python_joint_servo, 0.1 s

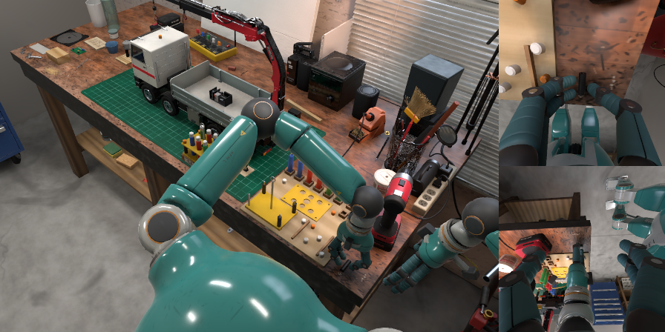R joints 117 100 -61 134 124 -78 -108, 360 -191 989, 4 33 -94, -99 12 0, 110, tips 0 -64 146, 12 63 147, -12 63 147. L joints 139 32 -99 105 -72 67 0, 395 -62 845, 0 1 -100, -10 -100 -1, 16, tips 0 17 145, 12 -16 146, -12 -16 147. Torso joints 367. Base. Camera -227 -184 1735, 60 41 -69, 57 -82 0
right.servo_j([2.041, 1.741, -1.068, 2.339, 2.161, -1.362, -1.892])
right.gripper.move(0.110)
right.move_thumb(0.000, -0.064, 0.146)
right.move_index(0.012, 0.063, 0.147)
right.move_middle(-0.012, 0.063, 0.147)
left.servo_j([2.420, 0.554, -1.728, 1.825, -1.250, 1.176, -0.003])
left.gripper.move(0.016)
left.move_thumb(0.000, 0.017, 0.145)
left.move_index(0.012, -0.016, 0.146)
left.move_middle(-0.012, -0.016, 0.147)
torso.move(0.367)
base.move(0.000, 0.000, 0.000)

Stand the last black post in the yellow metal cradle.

left.servo_j([2.413, 0.550, -1.734, 1.826, -1.260, 1.168, 0.001])
left.move_index(0.012, -0.017, 0.146)
left.move_middle(-0.012, -0.017, 0.147)
